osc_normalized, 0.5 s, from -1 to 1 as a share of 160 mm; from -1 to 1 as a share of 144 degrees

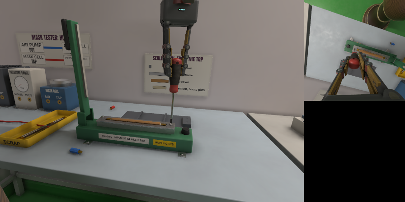R 450 -401 251, 1 0 -100, -12 99 -1, 31. Base. Camera -34 -313 296, 96 -4 -29, -4 -100 3

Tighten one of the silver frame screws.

[0.005, 0.016, -0.004, -0.003, 0.001, 0.447, 1.00, 0.000, 0.000, 0.000]
